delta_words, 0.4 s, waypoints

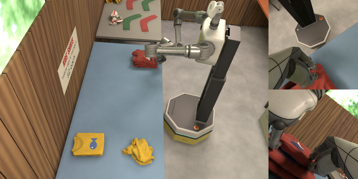R 279 1528 1870, -67 74 2, -74 -67 2, 2, tips 17 44 134, 27 61 137, 3 62 138, -11 51 131. L 275 1528 1731, -67 74 2, -74 -67 2, 0, tips 18 -47 132, 25 -63 136, 5 -63 136, -11 -56 132. Base. Camera 1590, 3 74 67, 100 -4 0

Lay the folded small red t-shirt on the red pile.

R right 1 up 3 away 1 tipaway 0 close 2t500502496i498502498m503503497r500515500 L up 2 tipaway 0t498503499i499501498m501497498r500488500 B500500500
